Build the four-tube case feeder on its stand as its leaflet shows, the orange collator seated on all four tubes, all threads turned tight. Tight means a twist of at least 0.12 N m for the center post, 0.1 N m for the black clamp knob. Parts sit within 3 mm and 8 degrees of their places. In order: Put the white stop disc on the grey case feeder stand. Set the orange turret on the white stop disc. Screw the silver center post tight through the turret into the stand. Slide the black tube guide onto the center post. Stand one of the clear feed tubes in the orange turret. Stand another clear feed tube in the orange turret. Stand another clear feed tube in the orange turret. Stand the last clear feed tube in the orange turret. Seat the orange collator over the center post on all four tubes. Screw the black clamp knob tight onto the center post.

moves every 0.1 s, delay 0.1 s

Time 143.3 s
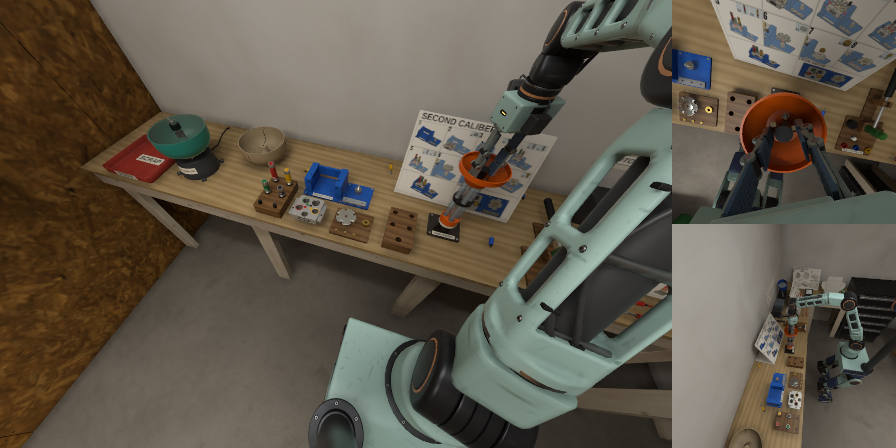C555 R597598363500600499594500535039e562508286

R500500500500446501500
R500500500500446501500e510501495
R500500500500446501500
R500500500500444501500
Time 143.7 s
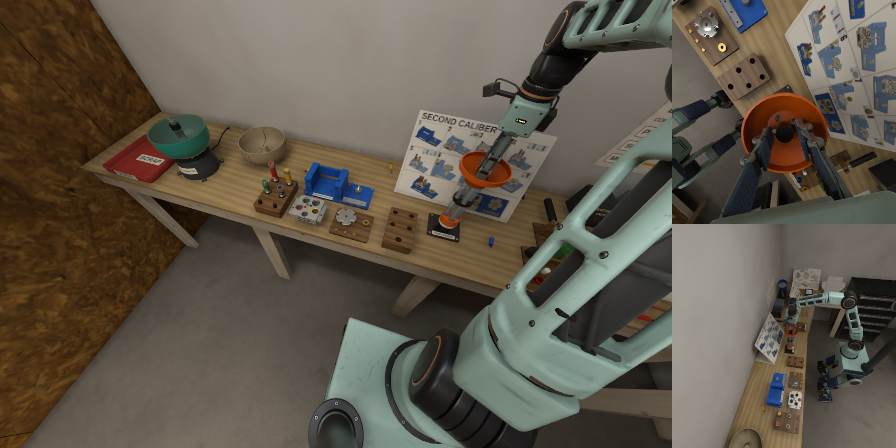C555 R597598363500600499537501593039e566509285

R500500500500446501500
R500499500500446501500
R500499500500446501500
R500500500500445501500e511502495
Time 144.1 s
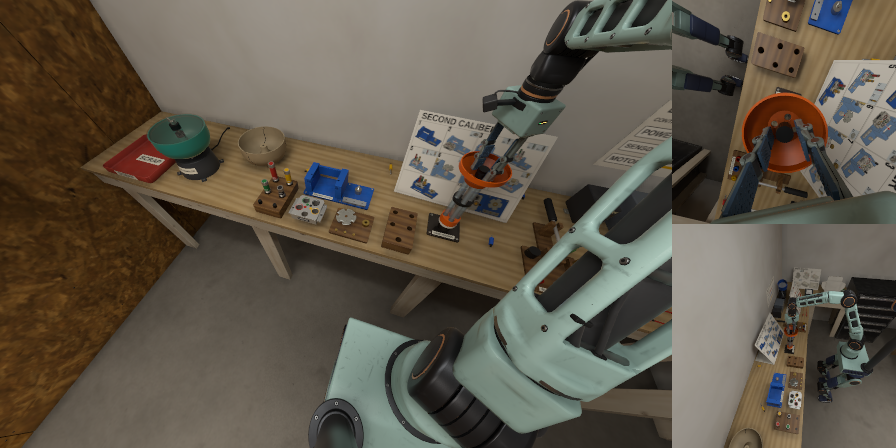C555 R597598363500600499457501590039e569509283

R500500500501446500500
R500500500500445501500
R500500501500445501500
R500501501500445501500
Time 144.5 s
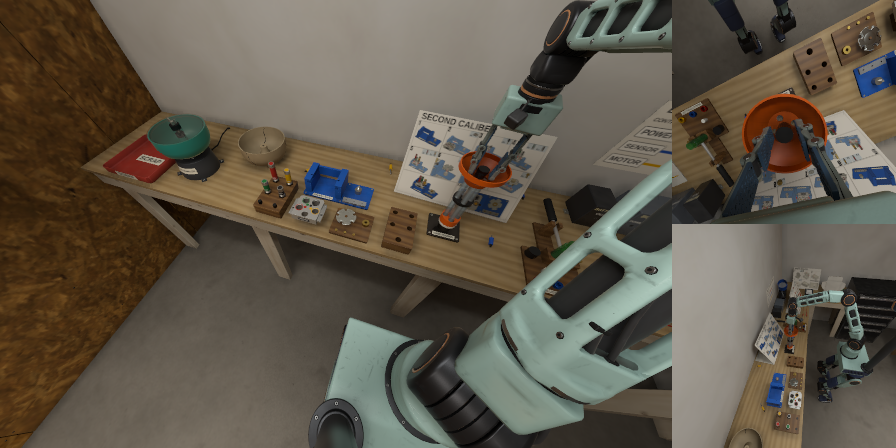C555 R597598363500600499405500530039e574510282

R500500500500445500500e513504495
R500499499500446500500
R500500500500445501500
R500500500500445501500
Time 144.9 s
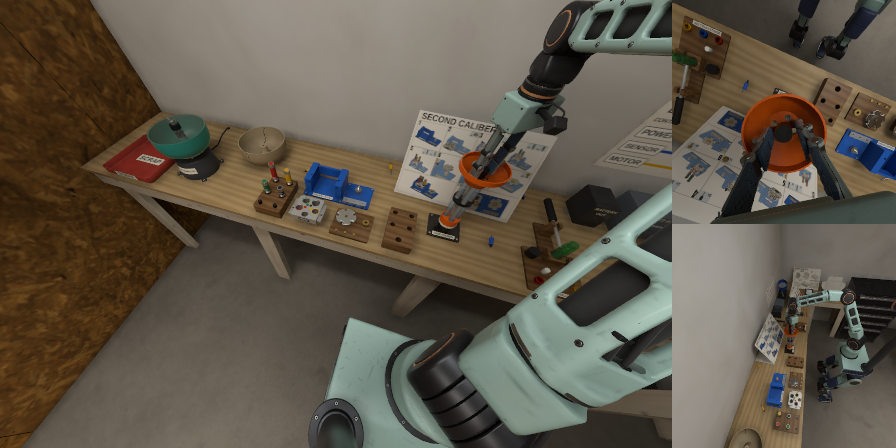C555 R597598363500600499414500449039e579512280

R500500500500446501500
R500500500500446500500
R500500500500446500500e516508496
R500500500500445501500
